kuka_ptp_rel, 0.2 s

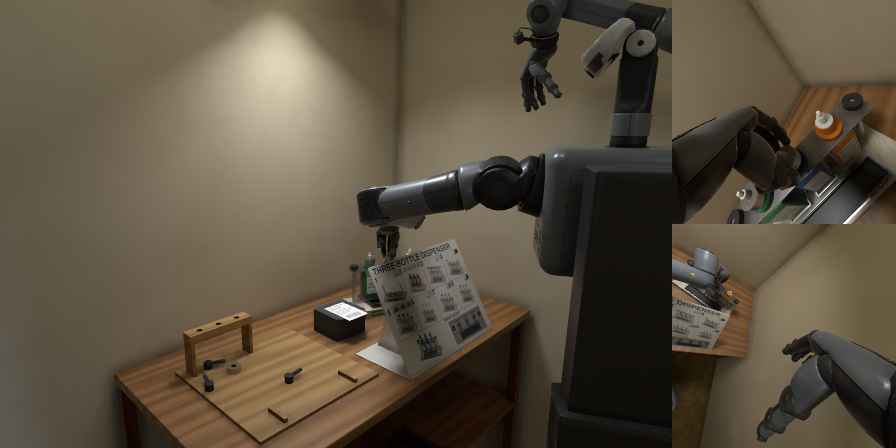R joints 143 30 -81 62 -69 104 -149, 387 118 691, -7 -39 -92, 89 39 -23, 96, tips 17 -13 122, 29 106 123, 6 107 125, -18 107 121. L joints 9 76 -25 93 45 -50 53, 570 546 180, -1 1 -100, -89 -46 1, 35, tips 17 -20 124, 26 -73 124, 6 -70 123, -14 -42 57. Torso joints 791. Base. Camera -967 267 653, 93 29 -23, 29 -96 -1

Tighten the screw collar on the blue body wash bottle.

R: PTP_REL {A1 -0.03, A2 -0.05, A3 -0.03, A4 -0.08, A5 -0.02, A6 -0.02, A7 -0.06}
L: PTP_REL {A1 4.12, A2 -5.66, A3 -1.03, A4 -1.13, A5 -9.50, A6 -15.39, A7 18.81}
L: GRIP(38.0)
L: SET_index({index_x 0.2, index_y 1.5, index_z 0.0})
